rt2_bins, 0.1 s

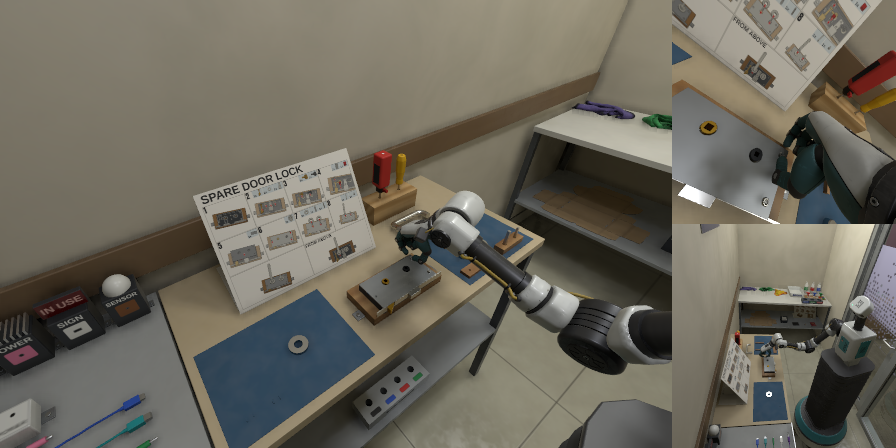R 545 -366 849, -2 3 -100, 97 -26 -2, 7, tips 18 31 106, 18 63 108, 7 44 71, -10 42 62, -21 41 56. Base. Camera 288 237 1452, 51 -60 -61, -77 -63 -3

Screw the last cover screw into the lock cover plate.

0 128 128 130 128 128 128 236 128 128 128 128 128 128 127 128 129 128 128 128 128 128 129 128 128 128
